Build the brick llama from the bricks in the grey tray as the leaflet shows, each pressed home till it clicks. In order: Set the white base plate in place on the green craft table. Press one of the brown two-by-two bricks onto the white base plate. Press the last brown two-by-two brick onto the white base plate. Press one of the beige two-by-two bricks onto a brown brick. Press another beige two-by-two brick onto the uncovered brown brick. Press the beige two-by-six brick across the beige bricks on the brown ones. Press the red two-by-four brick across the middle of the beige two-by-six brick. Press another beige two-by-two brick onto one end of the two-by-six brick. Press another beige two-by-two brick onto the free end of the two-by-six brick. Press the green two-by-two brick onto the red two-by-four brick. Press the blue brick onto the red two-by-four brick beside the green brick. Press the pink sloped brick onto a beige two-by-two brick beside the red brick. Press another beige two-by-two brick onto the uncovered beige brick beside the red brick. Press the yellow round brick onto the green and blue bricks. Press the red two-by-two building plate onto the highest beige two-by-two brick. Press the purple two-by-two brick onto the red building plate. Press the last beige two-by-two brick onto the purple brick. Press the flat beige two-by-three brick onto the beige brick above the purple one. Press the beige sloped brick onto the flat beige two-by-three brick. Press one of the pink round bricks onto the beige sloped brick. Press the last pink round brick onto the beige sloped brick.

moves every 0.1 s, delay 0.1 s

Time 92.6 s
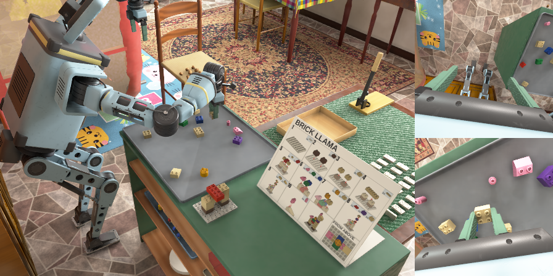C539 R510751592501600500542499409030e462715534 L424688668500600500554500416110e368653718

R497493447499498501500e483487458
R497493447499498501500
R497493447500498500500
R497494447500498500500
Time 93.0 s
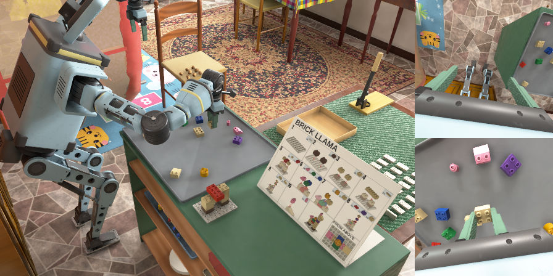C539 R508748569500600499545499411030e454709516 L424688668500600500554500416110e368653718

R497494447
R497493447500499500500
R497493447500498500500
R497494447500498500500
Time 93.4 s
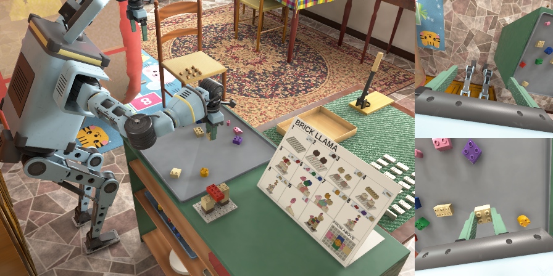C539 R506745548500600499546500411030e446704506 L424688668500600500554500416110e368653718

R498494447499498500500
R498494447499498500500
R497494448
R497493447500499500500
